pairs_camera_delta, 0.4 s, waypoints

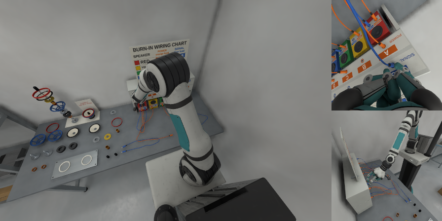R -215 -110 925, -21 -9 97, -23 -96 -14, 48, tips 0 39 60, -15 10 71, 17 23 147, -17 23 147, 11 0 75. Base. Camera 918, 0 -61 -80

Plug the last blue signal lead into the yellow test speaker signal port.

position x=+8 y=+14 z=-43 rotation rx=+0.5 ry=+0.3 rz=-2.1 grip=-1 thumb thumb_x=+0 thumb_y=-2 thumb_z=+23 index index_x=+21 index_y=-12 index_z=-48 middle middle_x=+1 middle_y=+0 middle_z=+0 ring ring_x=+0 ring_y=+0 ring_z=+0 little little_x=-16 little_y=+4 little_z=-55
